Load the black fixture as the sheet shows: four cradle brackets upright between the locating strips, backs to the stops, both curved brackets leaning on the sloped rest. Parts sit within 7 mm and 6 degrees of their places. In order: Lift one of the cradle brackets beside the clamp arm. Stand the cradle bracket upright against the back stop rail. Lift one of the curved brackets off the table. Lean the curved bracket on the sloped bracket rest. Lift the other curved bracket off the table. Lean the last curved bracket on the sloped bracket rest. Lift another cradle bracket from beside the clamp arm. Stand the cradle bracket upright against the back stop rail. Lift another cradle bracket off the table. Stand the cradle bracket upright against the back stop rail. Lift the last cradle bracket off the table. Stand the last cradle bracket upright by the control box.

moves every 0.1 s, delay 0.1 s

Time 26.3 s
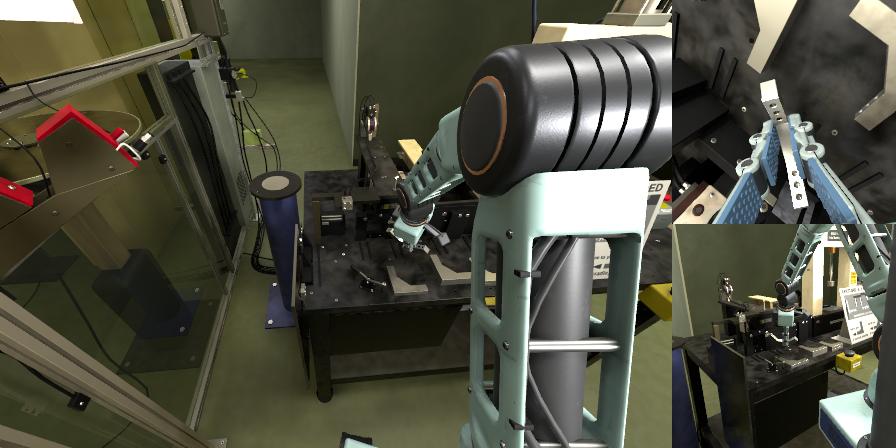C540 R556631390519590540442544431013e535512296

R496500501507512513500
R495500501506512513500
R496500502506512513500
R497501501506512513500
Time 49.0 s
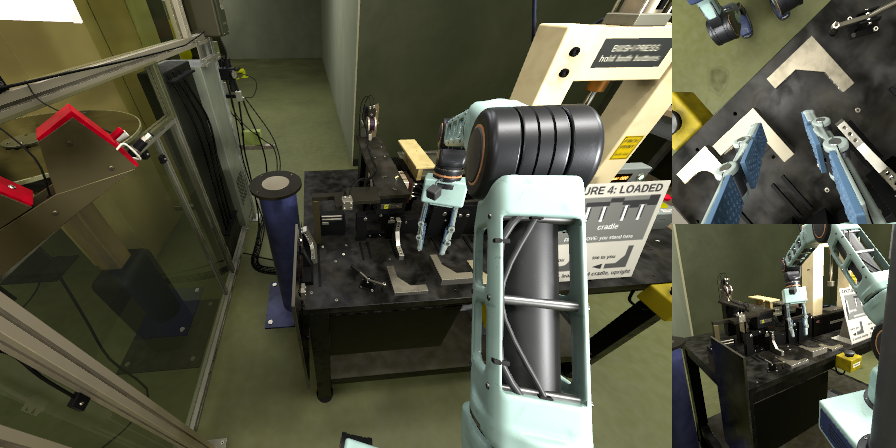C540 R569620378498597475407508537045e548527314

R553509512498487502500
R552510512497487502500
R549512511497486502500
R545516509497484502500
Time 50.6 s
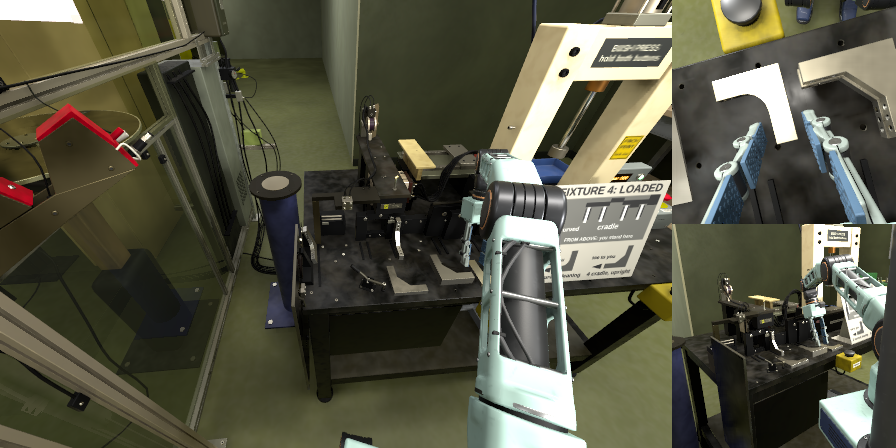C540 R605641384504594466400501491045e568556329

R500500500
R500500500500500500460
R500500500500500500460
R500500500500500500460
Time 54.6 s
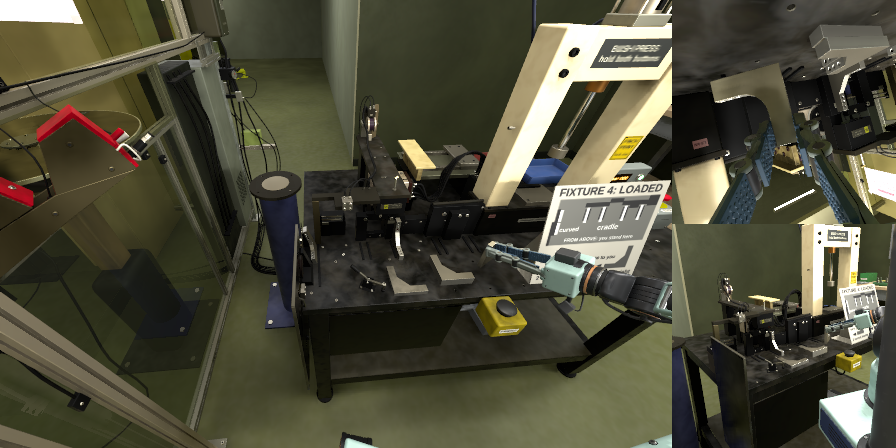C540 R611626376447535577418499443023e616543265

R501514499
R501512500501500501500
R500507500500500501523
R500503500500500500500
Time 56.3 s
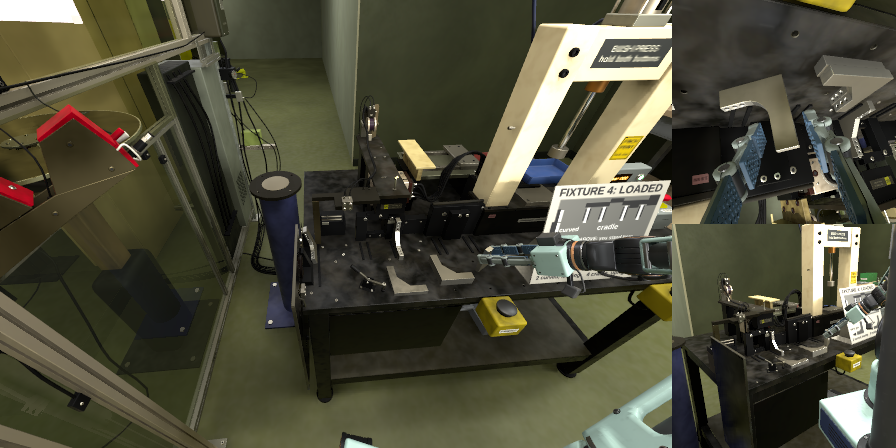C540 R610631377458568560418500443046e601529278

R498499503484500489500
R498499503484500489500
R497499503485500490500
R498498503485500489500
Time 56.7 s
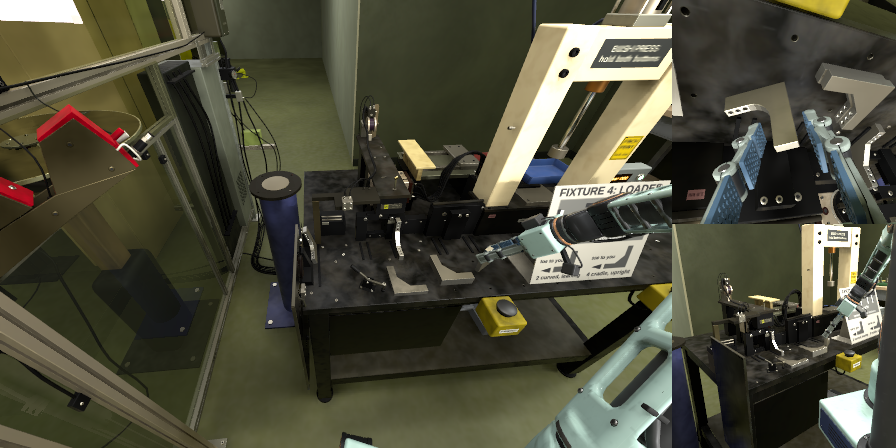C540 R610630379472587540418500443046e586523290

R498499503485500489500
R498499503485500489500
R498499503485500489500
R498499503485500489500
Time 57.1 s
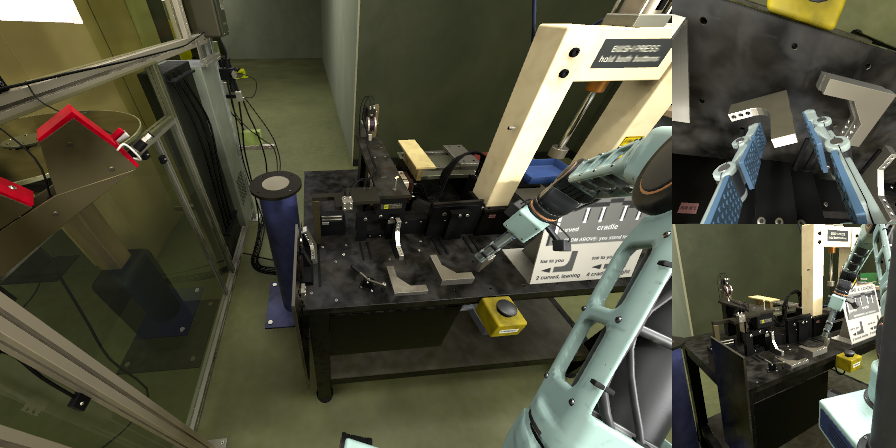C540 R609629380487597519418500443046e575523300

R498499503485500490500
R498499503485500490500
R498499503485500489500
R498499503485500489500
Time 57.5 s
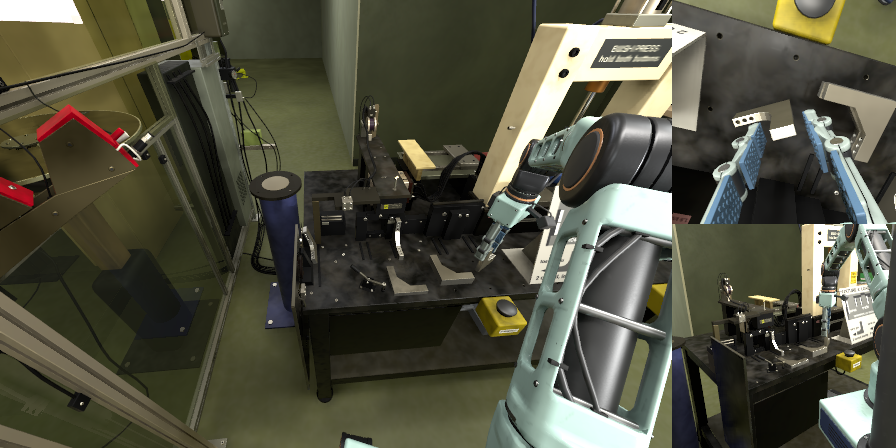C540 R608628381500600500418500443046e570527308

R498499503485500490500
R498499502486500490500
R498498501488500491500
R499499501492500493500
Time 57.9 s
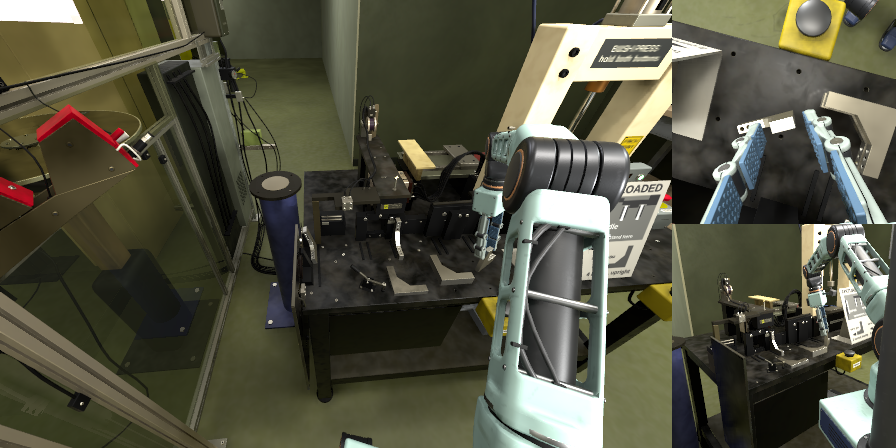C540 R607627382516596478418501443046e563537320

R500500500496500497500
hold
R501499500500500500500
hold
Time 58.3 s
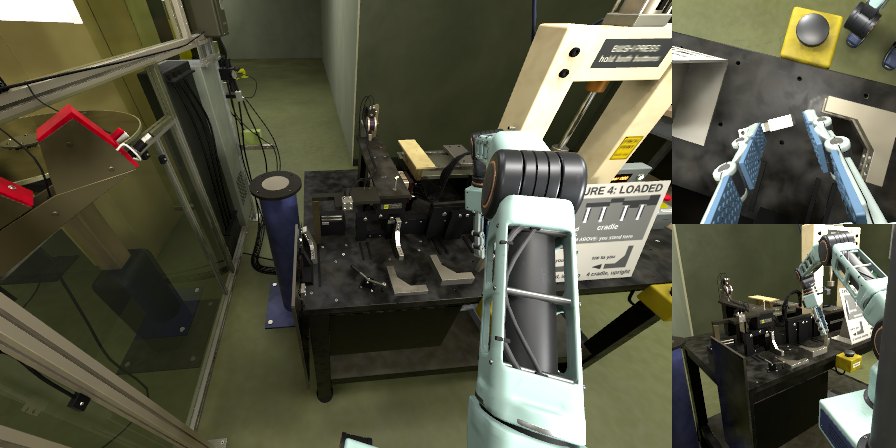C540 R607626382521593471417501444046e561541323

hold
R500501500500500500460
R500501500500500500460
R500500500500500500460
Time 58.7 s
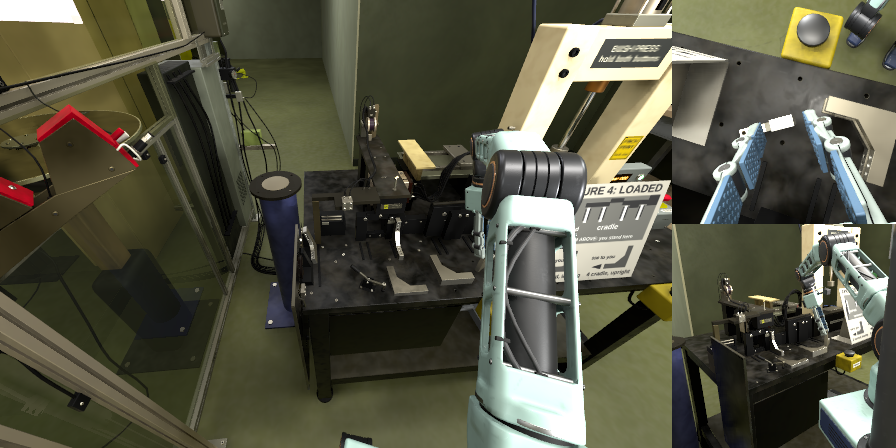C540 R607627383522593471417501444043e561542323

R500500500500500500461
hold
hold
hold
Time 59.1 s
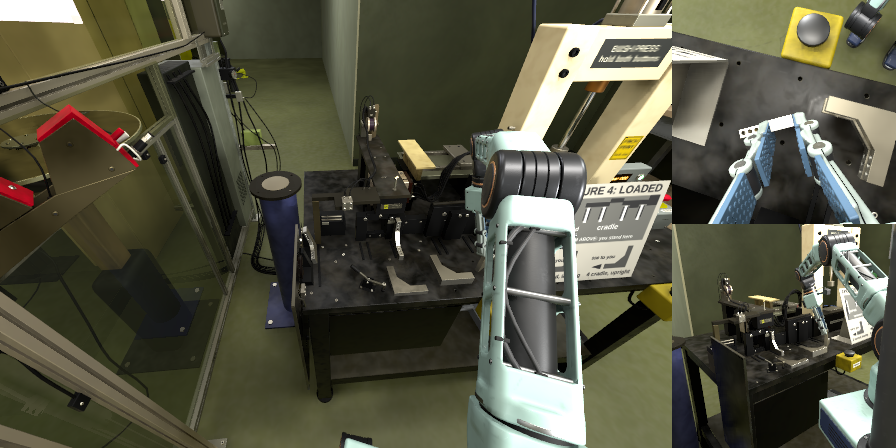C540 R607627383522593471417501444024e561542323

hold
R497493499500502500500
R491480496501507500500
R481472491502512499500
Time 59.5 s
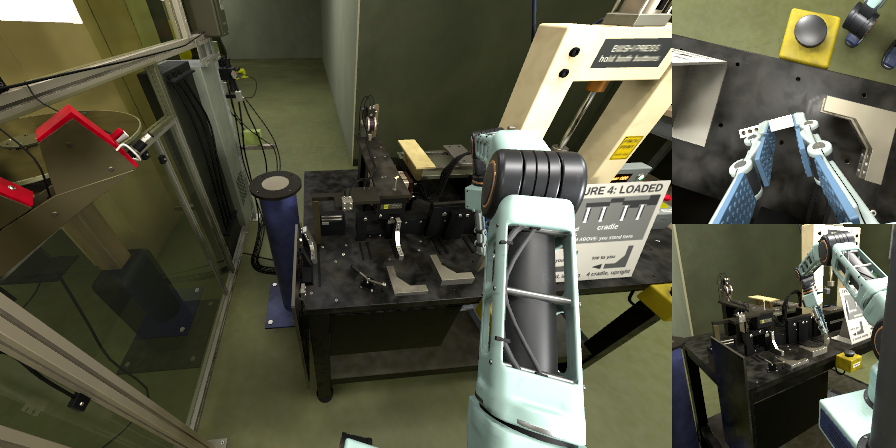C540 R606625382521593470416501446023e561541323

R469474484503516499500
R461480481502518499500
R458483479502519499500
R457485480502519499500
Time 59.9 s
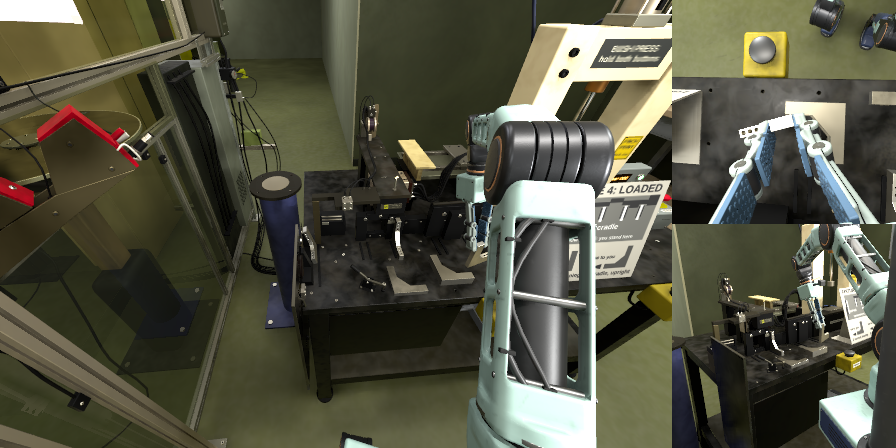C540 R592614375515594470406505468023e555530316

R456485480502519499500
R456486481502519499500
R454486481502520499500
R452486482502520499500
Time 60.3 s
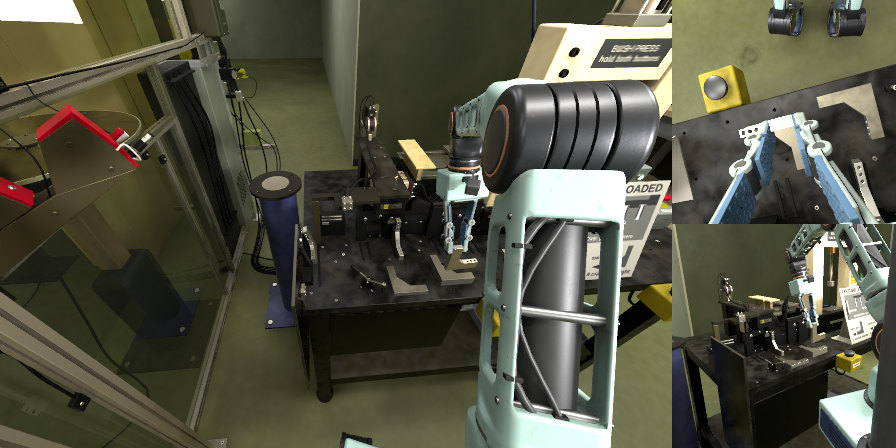C540 R573609367509595471400508496023e546520306

R451487484502519499500
R448488486503519500500
R448488487503519500500
R448489488502519499500
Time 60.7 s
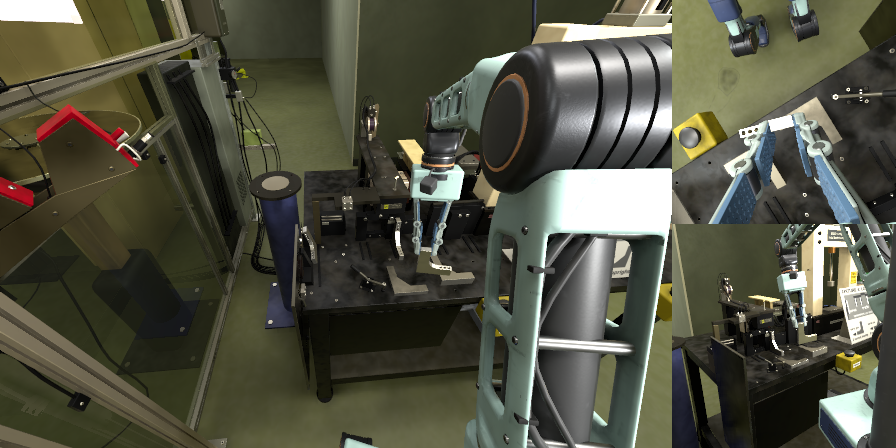C540 R551603360502597475404509525023e539512296

R446491490502519499500
R447494494502519499500
R451497499503518499500
R453502503503519500500
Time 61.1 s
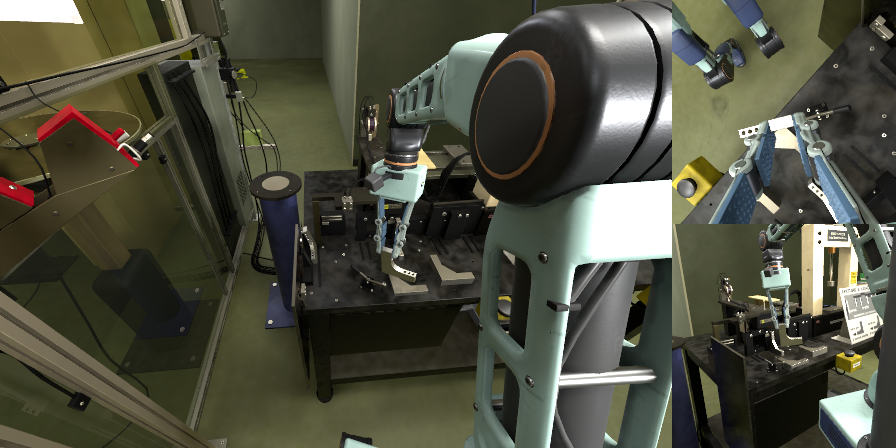C540 R529600357498598479415509552023e534508288

R455505507503519500500
R459509511502519499500
R462513515503519499500
R464517519503519499500e482510511
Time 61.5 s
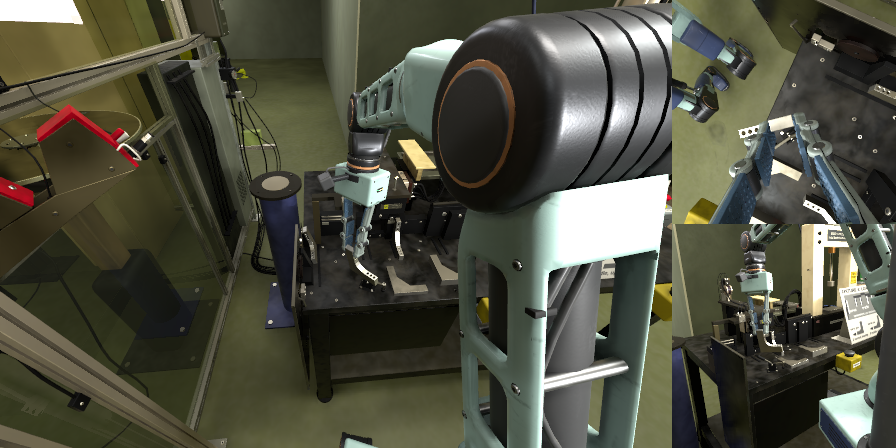C540 R510603361494599484433508574023e528509288

R467519522503519499500
R469521522503519499500
R471521522504519499500
R472520520504519499500
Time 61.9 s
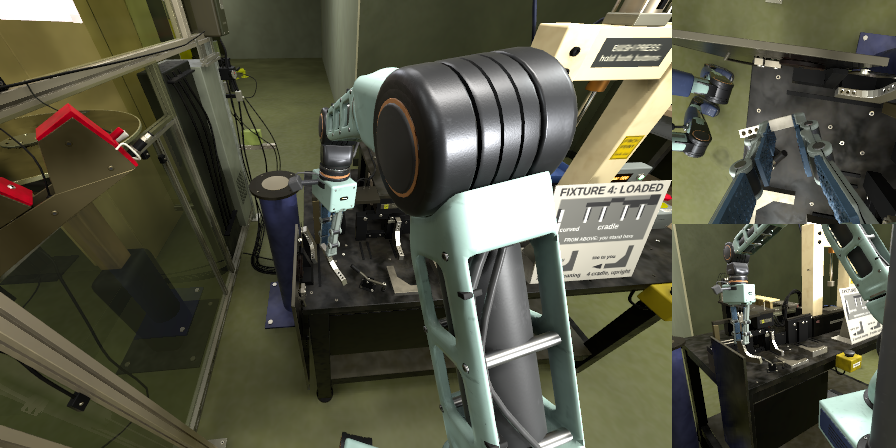C540 R495611370492599490457506590023e520514294

R475519518504519499500
R480517514504519499500
R485514510503518499500
R492509506502513499500
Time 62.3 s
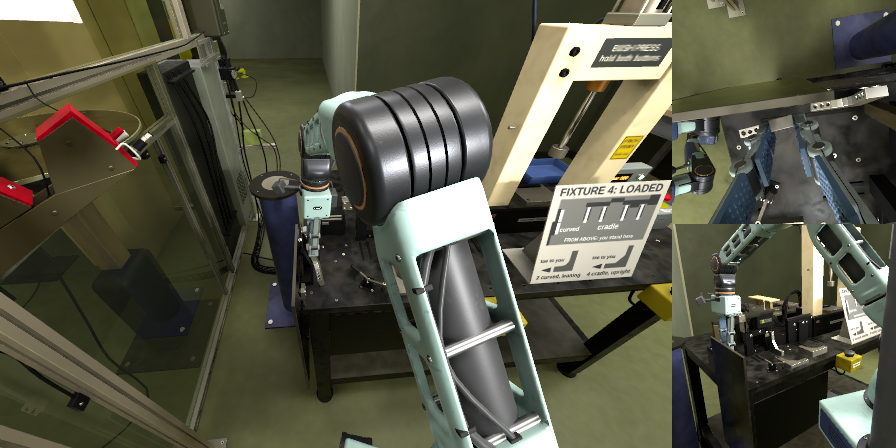C540 R485619377492600498484501599023e513519299

R498504502
hold
R500499500
hold
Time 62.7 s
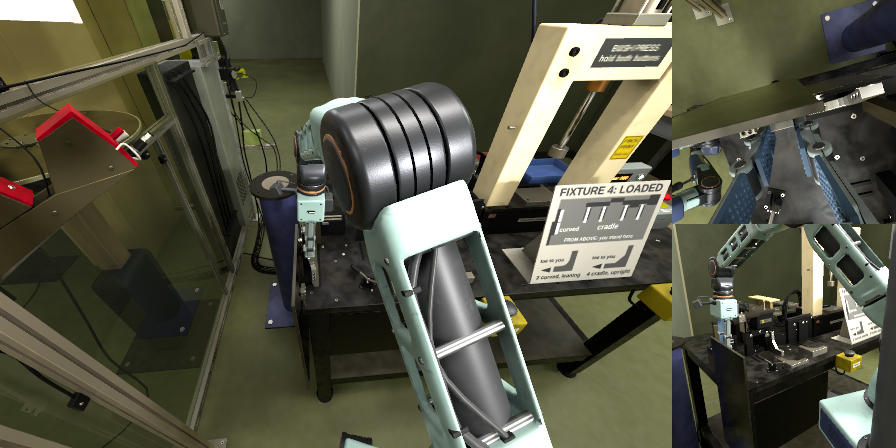C540 R484621378493600500492500600023e511520299

R499501502
R499504505
R499507507
R499510506
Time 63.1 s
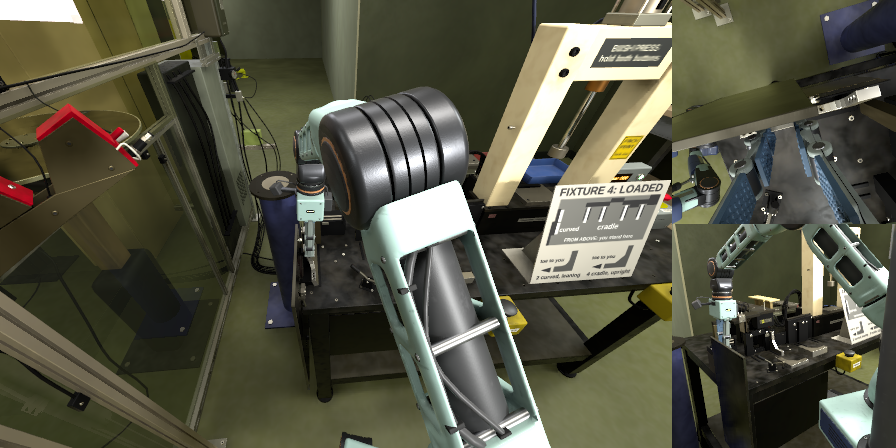C540 R483622379493600500492500600023e510521300

R499508504501500500500
R499506504
R500504503
R500502502
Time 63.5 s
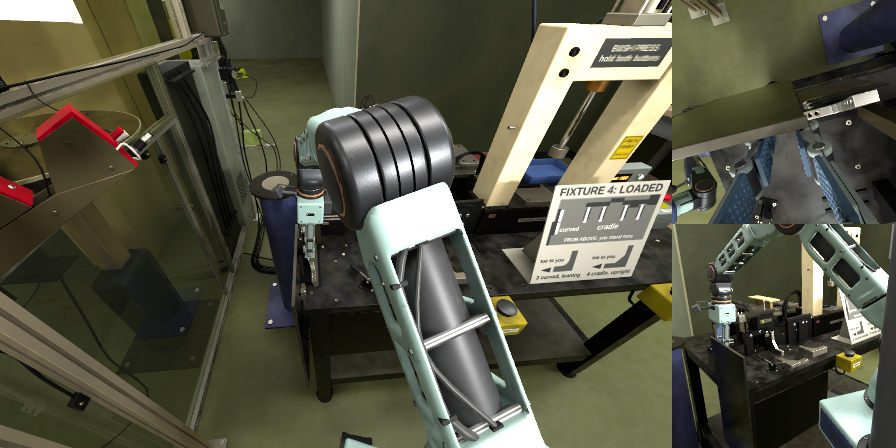C540 R483626381493600500492499600023e509523303

hold
hold
R500500500500500500510
hold
hold
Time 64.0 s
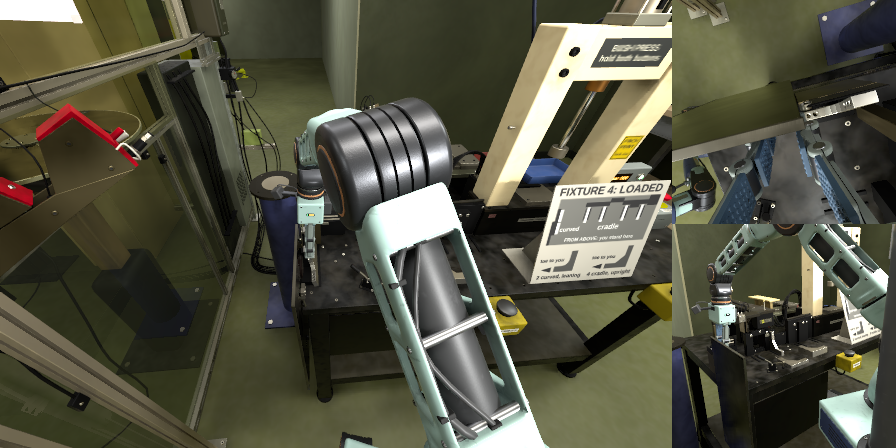C540 R483626382493600500492499600027e509523303

hold
R500497500
R501485500
R505473499500500501500
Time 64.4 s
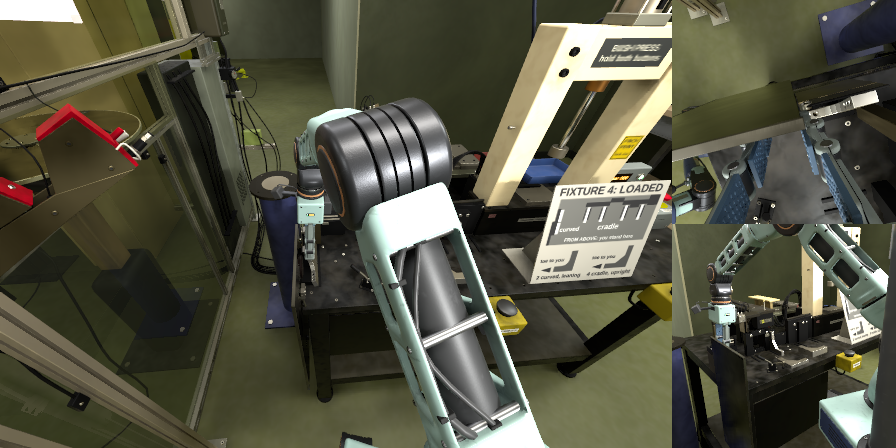C540 R483626382493600500492499600034e509523303

R519473495499500503500
R534482491499499505508
R544493487499499507500
R547502484499499508500
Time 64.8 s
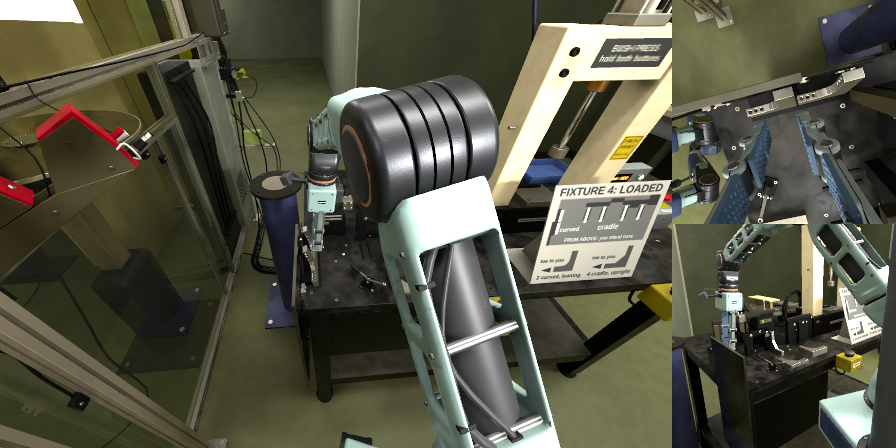C540 R491616380489599500492499600034e516518299

R549507484498499509500
R549507484498499509500
R549507486498499509500
R550507487498499510500
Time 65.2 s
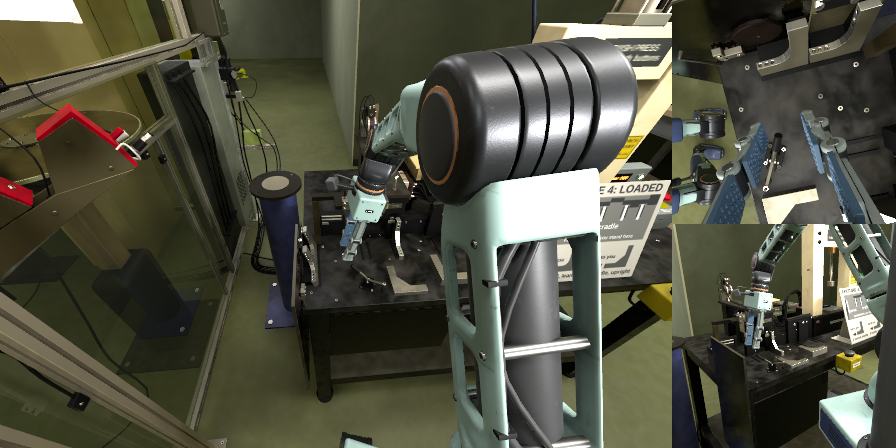C540 R515618372474596497490500600042e532512295

R550508489498499511500
R550508490498498511500
R551508492499498511500
R551509492499499510500
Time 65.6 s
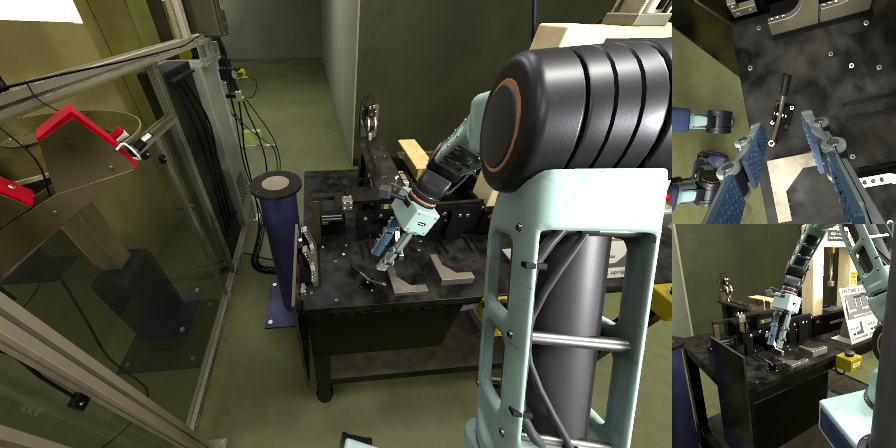C540 R534621367460592495488501599042e541513298

R550510492498499510500
R549511493498499510500e530520521
R546514493498499510500
R538517494499498509500
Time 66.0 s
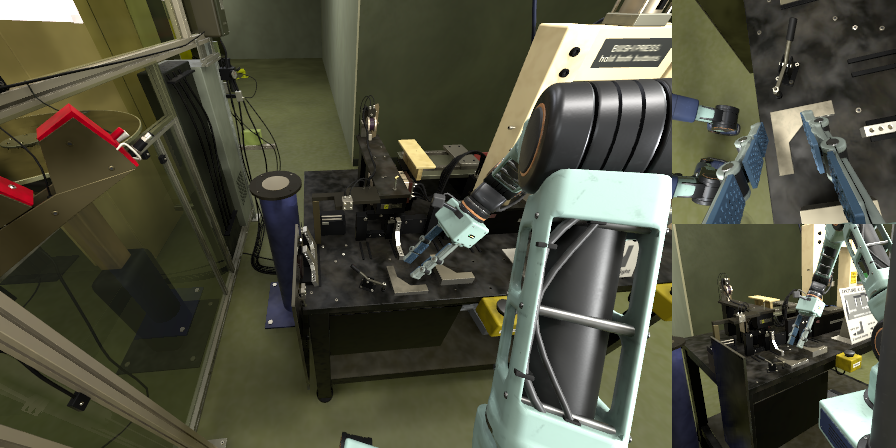C540 R556625364446584492486501599042e555520305

R522520496499499507500
R505519498499500504500
R497511499500500502500
R498504500
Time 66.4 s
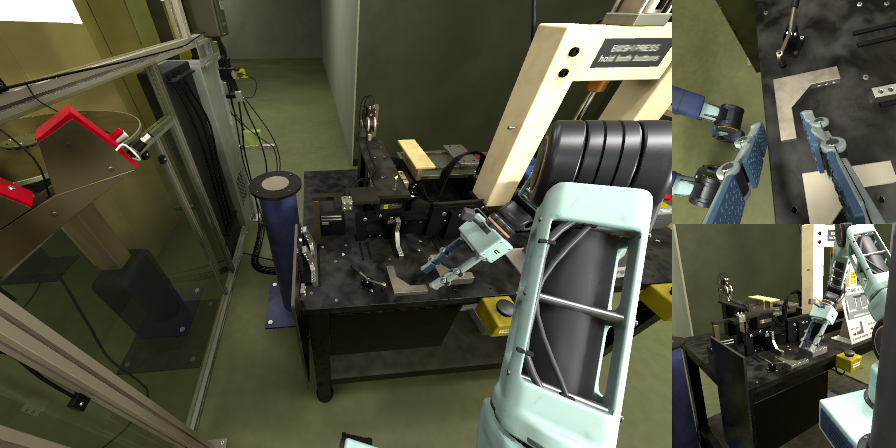C540 R566633362438577490485501599042e565529312

hold
hold
R497511498500504499500
R494522497500508499500
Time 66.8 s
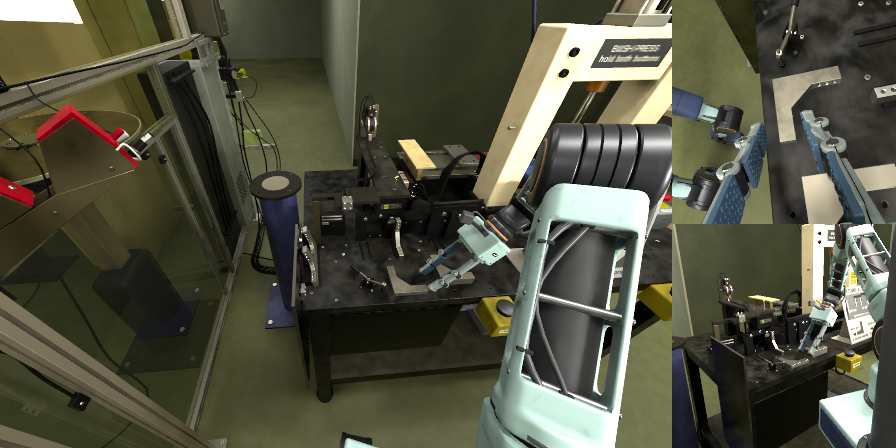C540 R565635362437577490485500599042e565529312

R492521497500506500500
R492514499
R494507499
hold
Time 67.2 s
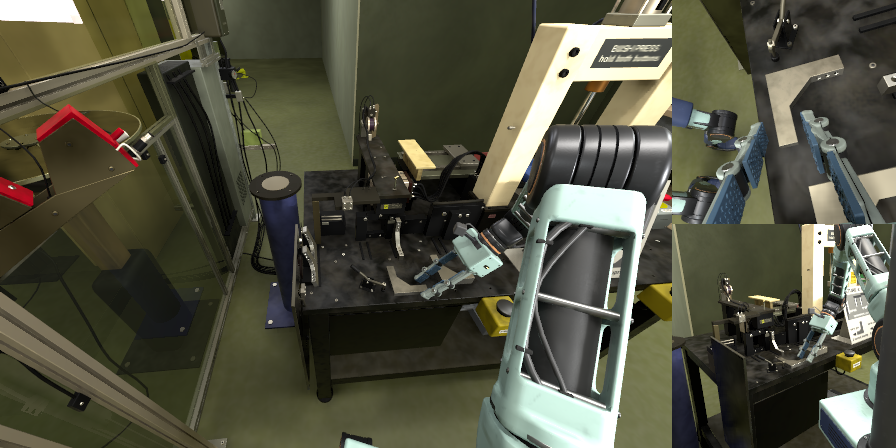C540 R562642361437577495492500600042e565530313

hold
R501500500500500500460
hold
hold
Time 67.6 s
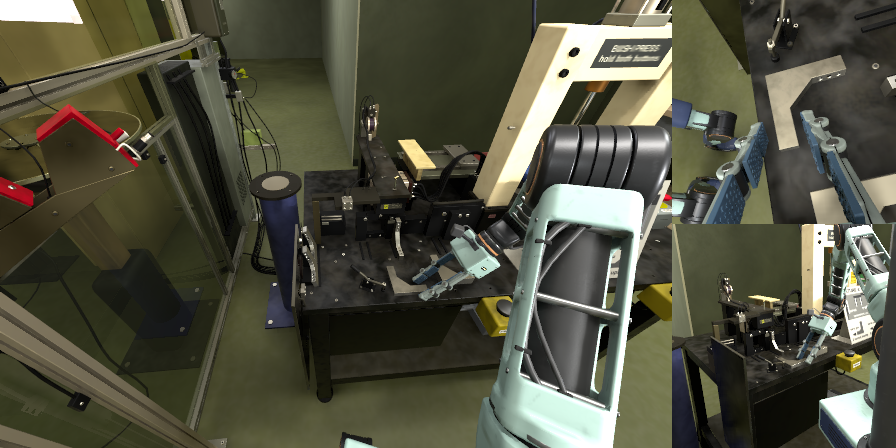C540 R562643361437577495492500600041e565530313

hold
hold
hold
R500498500500499499500
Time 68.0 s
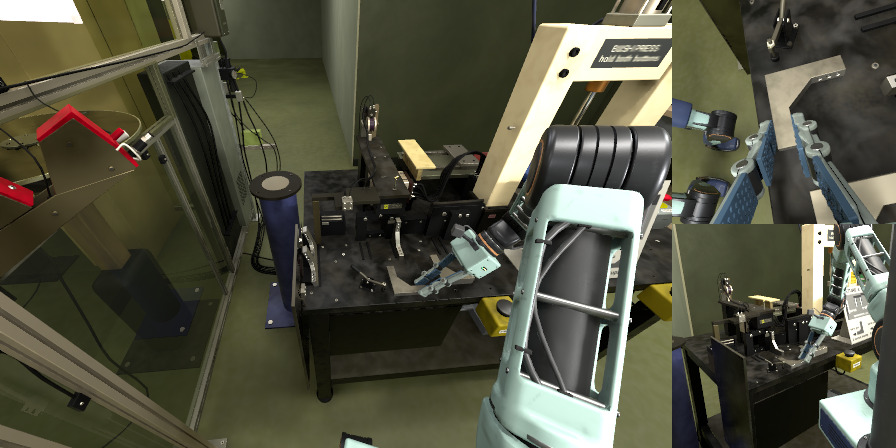C540 R562643361437577495492500600021e565530313

R500489500504496496500
R501478501509492493500
R507473502512490491500
R512474504512489491500
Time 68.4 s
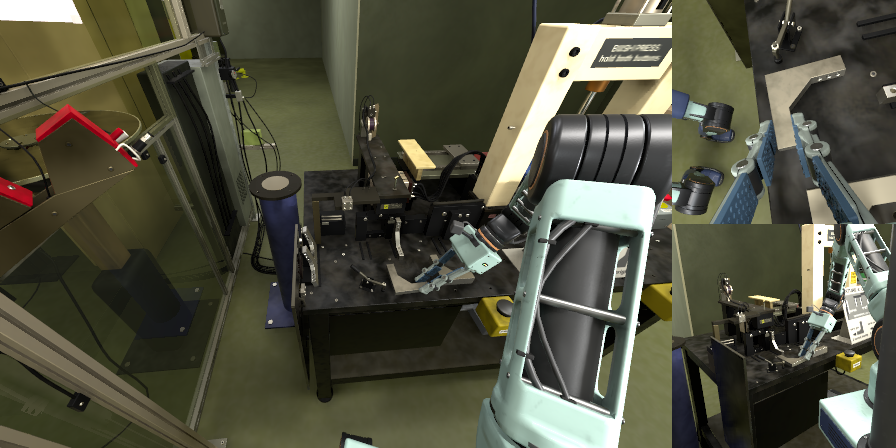C540 R562638361442581496486495599020e562525309

R516476505511489491500
R519478507511489491500
R520480507512489491500
R521482507512489490500
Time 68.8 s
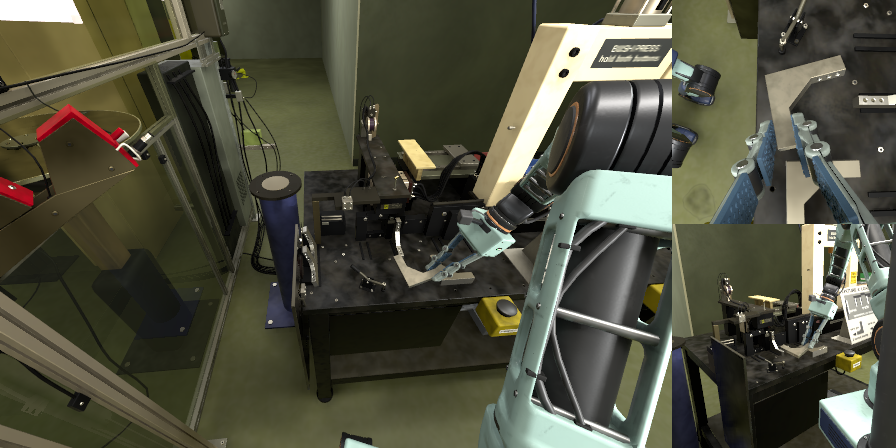C540 R569628363454589502468481593020e558517301

R519484505512489490500
R516487505512489491500
R515490505511490491500
R514492505511490490500
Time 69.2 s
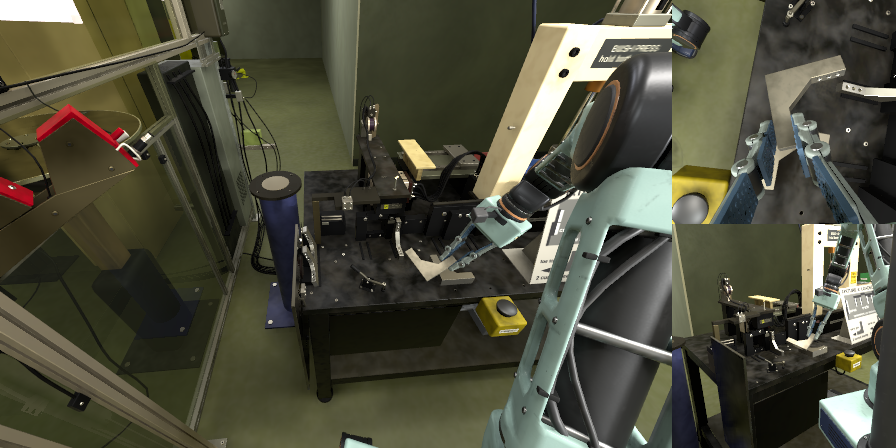C540 R577621365467593512449471581020e557512294

R513494505512489490500
R512495504512489490500
R512496504512490491500
R511497504511490491500
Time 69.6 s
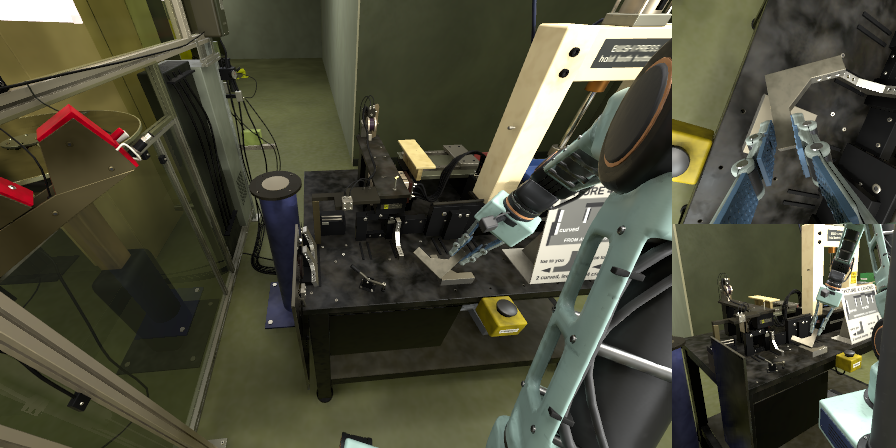C540 R583618368478595524433467566020e555509287

R511498504511489490500
R512498504512489490500
R513499504512489491500
R513499505512490491500
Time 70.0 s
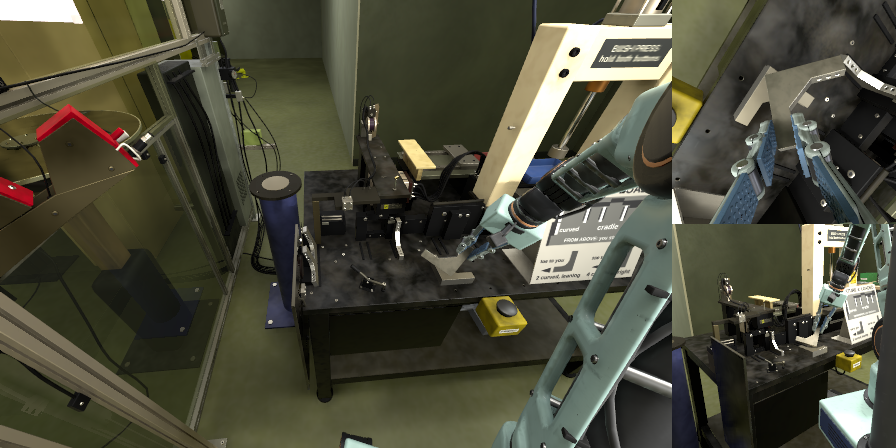C540 R588617369487592538418469548020e555506282

R514500506511490490500
R516500506511489490500
R517500507512489490500
R518501507512489491500
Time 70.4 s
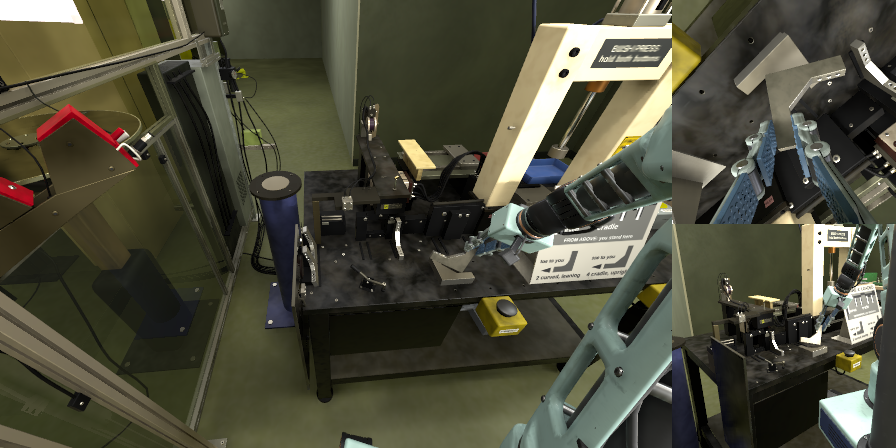C540 R594617372493585552408475529020e558506278

R520502508512489491500
R520504509512489490500
R520505509512489490500
R518506508511489490500e523510504
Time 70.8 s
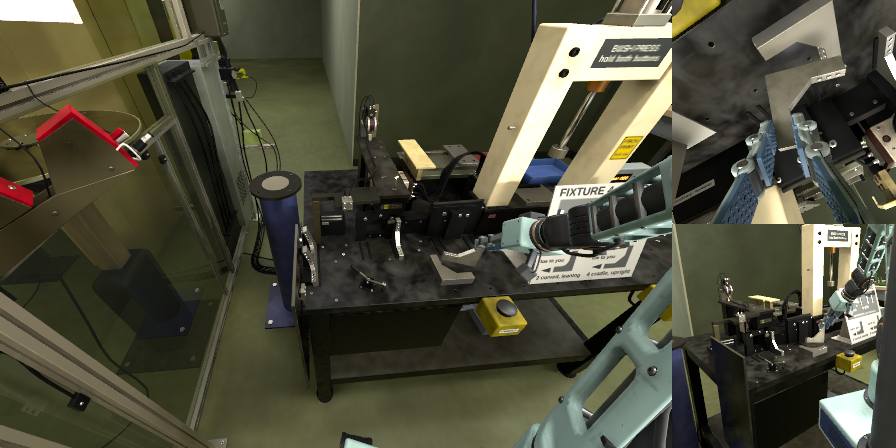C540 R602619376495576565402485510020e566508278

R514509507511489491500e522511505
R508511504509491492500
R504508502506495495500
hold
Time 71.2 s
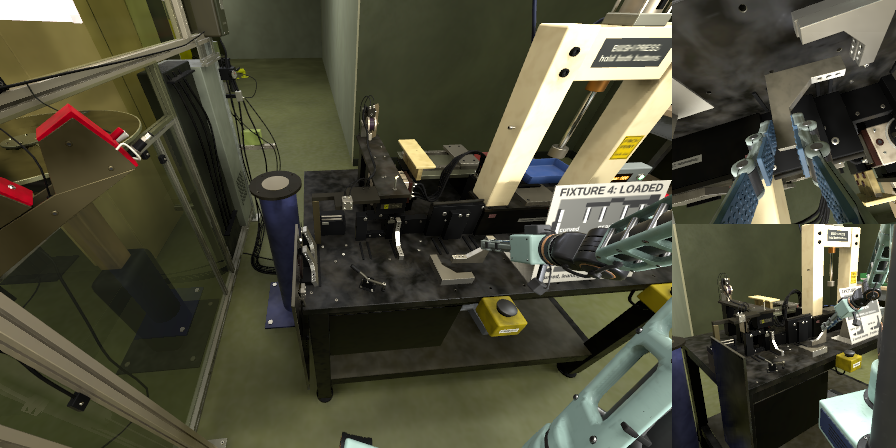C540 R609623379494565576400499493020e577513280

hold
hold
R500506499
R500512499
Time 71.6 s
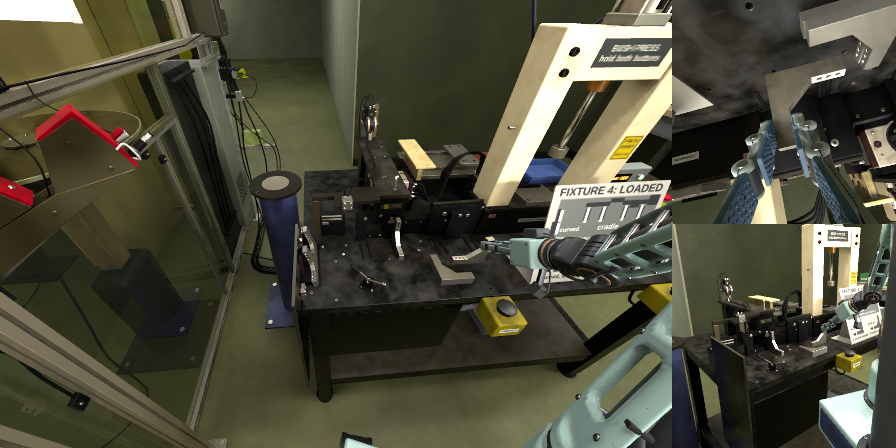C540 R609623379494564576400500492020e577513280

R500513500500500499500
R500509500499500499517
hold
hold
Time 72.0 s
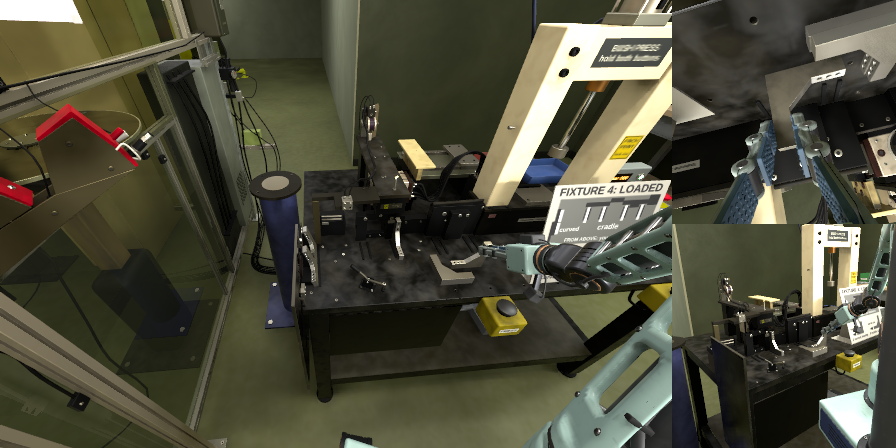C540 R609628379494565576400501492022e579515282

hold
R500499499500499500500
R501492491498497497500
R502484484495495494500
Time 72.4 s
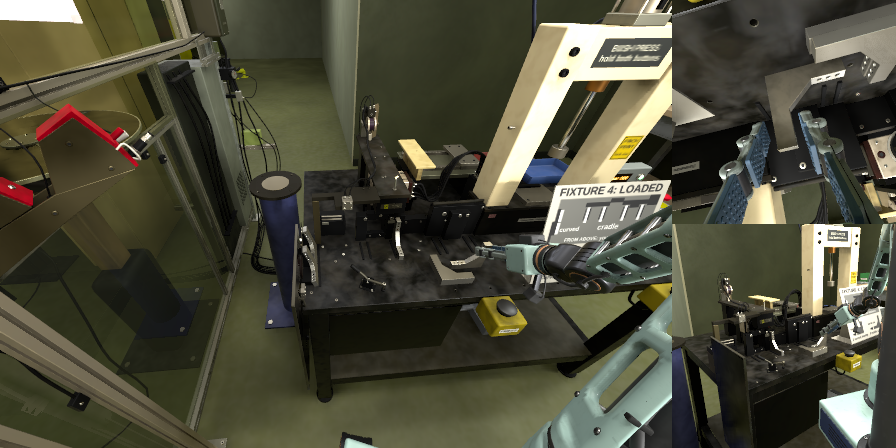C540 R609628379494565576400501491038e579515282

R502483485492493491500
R502486490490491488500
R503488494489491487500
R503488496489491488500
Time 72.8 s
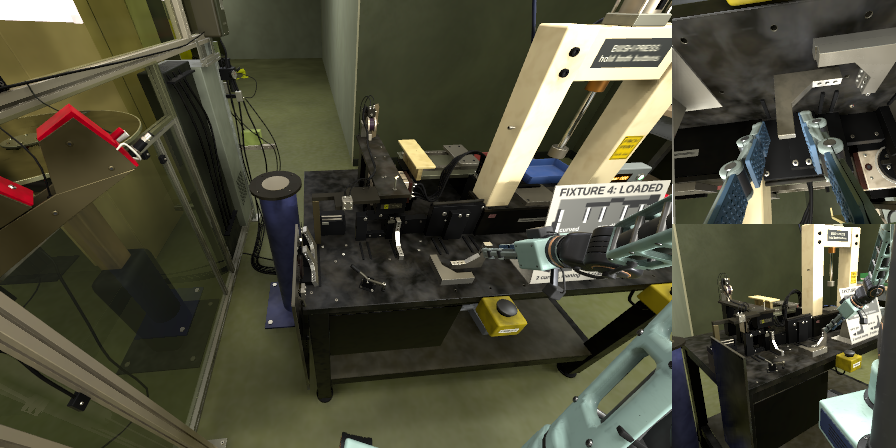C540 R610621372497575566403515479038e569508277

R503490497489490488500
R504490497489490487500
R503490497489491487500
R502491497489491488500
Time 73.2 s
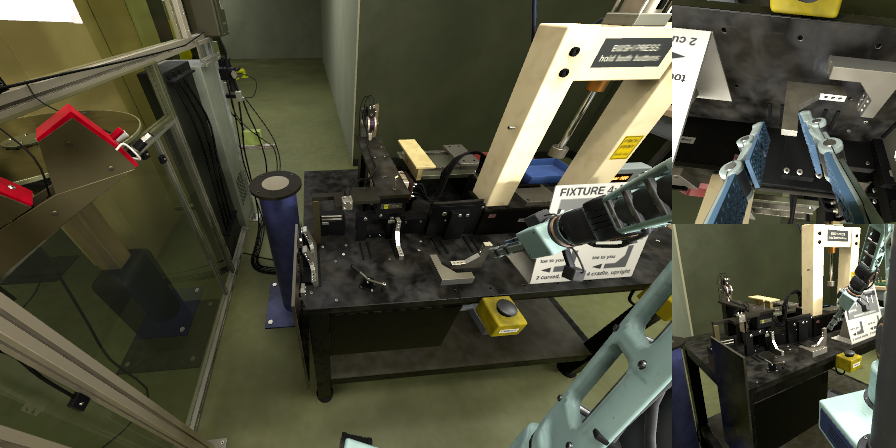C540 R611617371502583555410526464038e563507278

R501492497489490488500
R500493497490490487500
R498496497490491487500
R495498497489491488500
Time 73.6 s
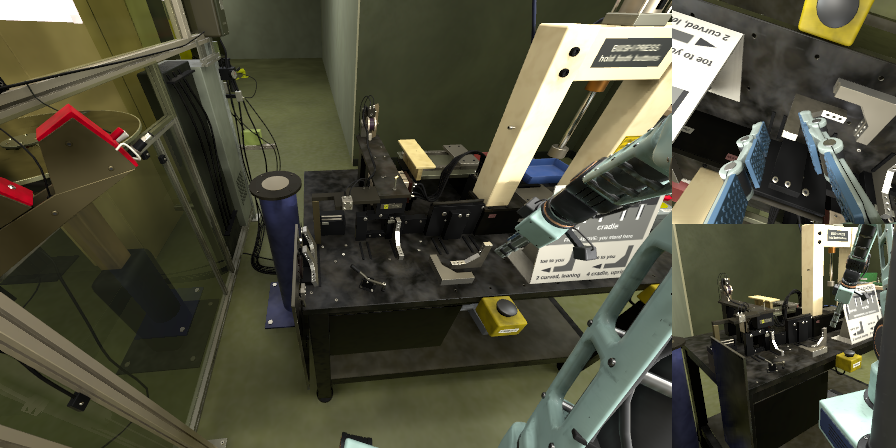C540 R612613370511590542422534447038e557506280

R492502498489491488500
R489506498490490487500
R483513498490490487500
R478519499489491488500
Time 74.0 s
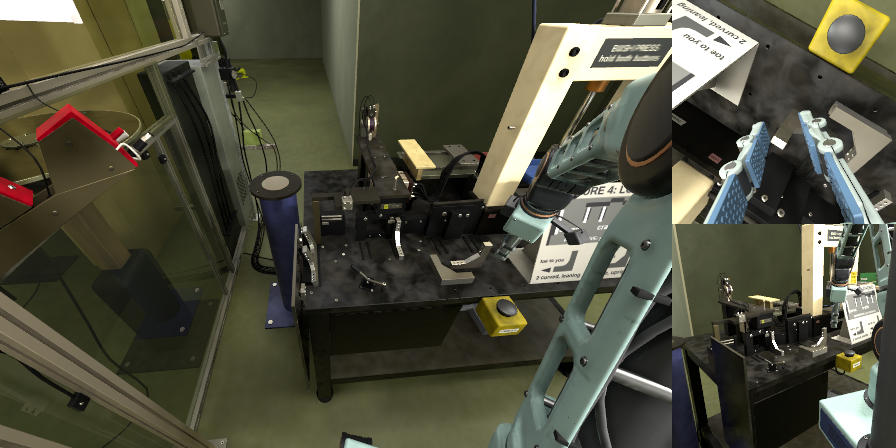C540 R609613369523592530438538431038e551506283

R476521502489491488500
R479519504489491487500
R484515505490490487500
R489512508490490488500
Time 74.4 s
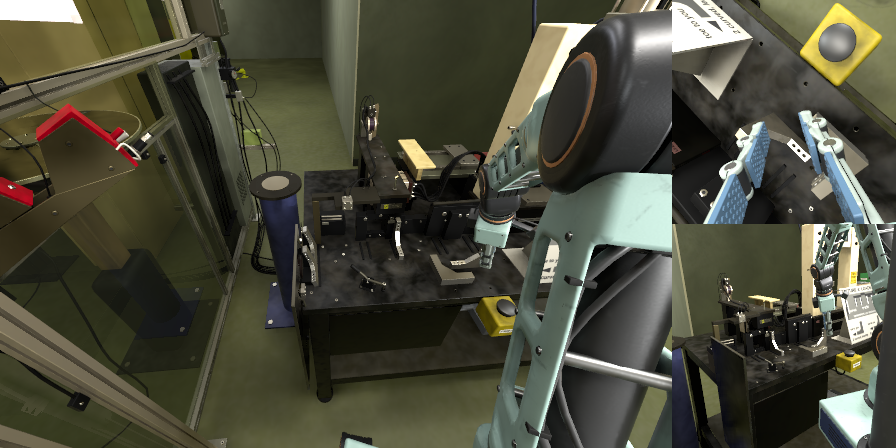C540 R599621369537591520455536418038e543509290

R492509509489491488500
R494507510489491488500
R496505511490491488500
R498504511490491488500
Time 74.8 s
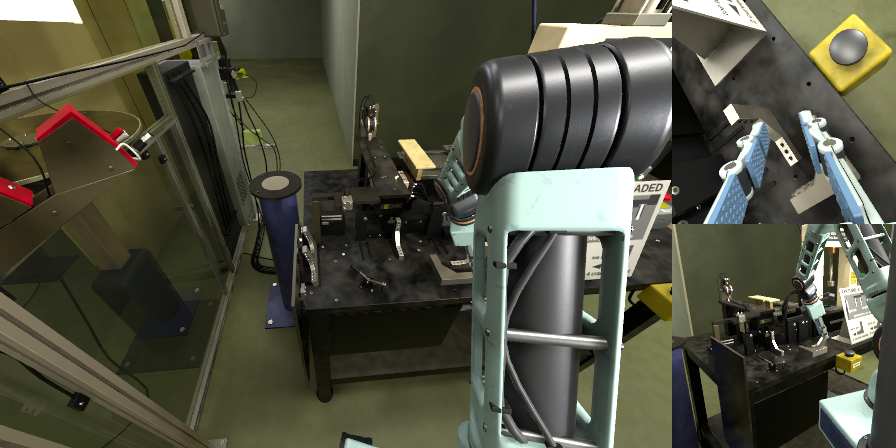C540 R595625373551585512474528408038e535514299

R498504512490490487500
R498504512490490487500
R499504512490490487500
R500504511490491488500
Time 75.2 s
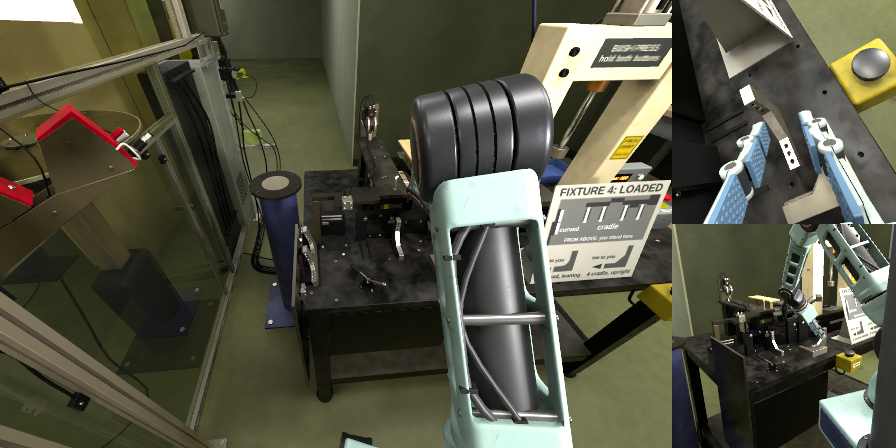C540 R594627379565576508492517402038e528521307

R501505510491491489500e482519515
R503506508492492490500
R503504504495495494500
hold
